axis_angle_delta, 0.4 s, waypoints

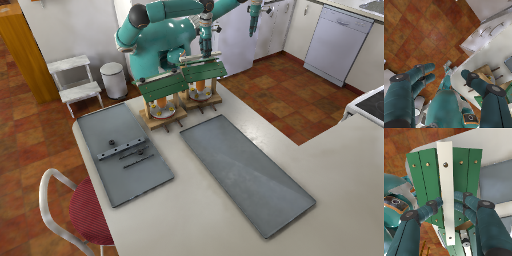R 365 61 285, 1 -1 -100, 98 -22 1, 17, tips 0 -17 145, 12 17 147, -12 17 146. L 343 400 317, 0 0 -100, 65 -76 0, 50, tips 0 34 146, 12 -33 146, -12 -33 146. Base. Camera 1319 -614 874, -61 39 -69, 53 85 0

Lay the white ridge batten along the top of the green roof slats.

right position: 0.0 0.0 -0.5; rotation: 0.66 0.29 0.70 0.3; gripper: 0.2; thumb: 0.0 1.1 -0.5; index: 0.0 -1.0 -0.3; middle: 0.0 -0.9 -0.3
left position: 0.0 -0.1 0.0; gripper: 5.0; thumb: 0.0 0.0 0.0; index: 0.0 0.0 0.0; middle: 0.0 0.0 0.0
base: 0.0 0.0 0.0
